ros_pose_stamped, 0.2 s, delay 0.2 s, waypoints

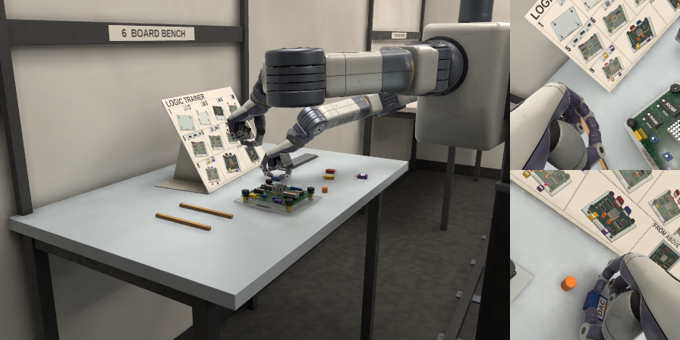R 574 69 5, 3 1 -100, 98 19 3, 12, tips 18 28 107, 19 64 108, 6 45 63, -10 43 56, -22 42 51. L 469 311 161, -1 0 -100, -100 -1 1, 0, tips 17 -40 106, 19 -51 108, 7 -44 68, -10 -41 60, -22 -40 54. Base. Camera -324 1189 433, 64 -72 -27, -75 -66 0
right_pose: {position: {x: 0.5741, y: 0.0693, z: 0.0051}, orientation: {x: 0.637, y: 0.771, z: 0.013, w: 0.010}}
right_gripper: {position: 0.0116}
right_thumb: {thumb_x: 0.0180, thumb_y: 0.0279, thumb_z: 0.1070}
right_index: {index_x: 0.0190, index_y: 0.0640, index_z: 0.1084}
right_middle: {middle_x: 0.0062, middle_y: 0.0448, middle_z: 0.0630}
right_ring: {ring_x: -0.0102, ring_y: 0.0429, ring_z: 0.0562}
right_little: {little_x: -0.0221, little_y: 0.0421, little_z: 0.0510}
left_pose: {position: {x: 0.4691, y: 0.3106, z: 0.1610}, orientation: {x: 0.709, y: -0.705, z: -0.003, w: 0.005}}
left_gripper: {position: 0.0000}
left_thumb: {thumb_x: 0.0173, thumb_y: -0.0396, thumb_z: 0.1059}
left_index: {index_x: 0.0192, index_y: -0.0513, index_z: 0.1076}
left_middle: {middle_x: 0.0069, middle_y: -0.0436, middle_z: 0.0680}
left_ring: {ring_x: -0.0097, ring_y: -0.0414, ring_z: 0.0601}
left_little: {little_x: -0.0218, little_y: -0.0400, little_z: 0.0544}
base: {forward: 0.0000, left: 0.0000, turn_left: 0.000}

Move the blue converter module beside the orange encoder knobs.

right_pose: {position: {x: 0.5741, y: 0.0694, z: 0.0070}, orientation: {x: 0.641, y: 0.768, z: 0.014, w: 0.008}}
right_gripper: {position: 0.0106}
right_thumb: {thumb_x: 0.0180, thumb_y: 0.0269, thumb_z: 0.1070}
right_index: {index_x: 0.0190, index_y: 0.0650, index_z: 0.1084}
right_middle: {middle_x: 0.0062, middle_y: 0.0448, middle_z: 0.0629}
right_ring: {ring_x: -0.0099, ring_y: 0.0431, ring_z: 0.0569}
right_little: {little_x: -0.0218, little_y: 0.0421, little_z: 0.0509}
left_pose: {position: {x: 0.4696, y: 0.3105, z: 0.1604}, orientation: {x: 0.709, y: -0.705, z: -0.003, w: 0.005}}
left_thumb: {thumb_x: 0.0179, thumb_y: -0.0414, thumb_z: 0.1050}
left_index: {index_x: 0.0200, index_y: -0.0490, index_z: 0.1062}
left_middle: {middle_x: 0.0069, middle_y: -0.0436, middle_z: 0.0677}
left_ring: {ring_x: -0.0098, ring_y: -0.0413, ring_z: 0.0595}
left_little: {little_x: -0.0213, little_y: -0.0404, little_z: 0.0541}
